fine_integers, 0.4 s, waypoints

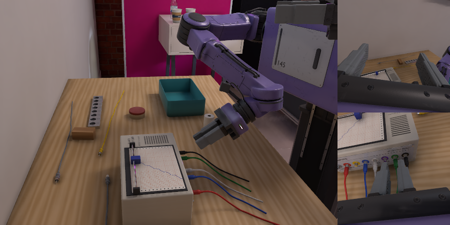R 472 30 883, 79 -23 -58, -28 -96 0, 18. L 429 197 1234, 71 -70 -7, -71 -71 -2, 94. Base. Camera 859 616 1297, -40 -81 -43, -90 43 3
47159,3040,88305,26514,-3824,13768,1794,42894,19698,123360,18288,-7792,17216,9400,0,0,0

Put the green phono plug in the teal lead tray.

51054,1844,83697,26537,-3844,13801,1794,42920,19672,123354,18289,-7794,17215,9400,11,1,-4
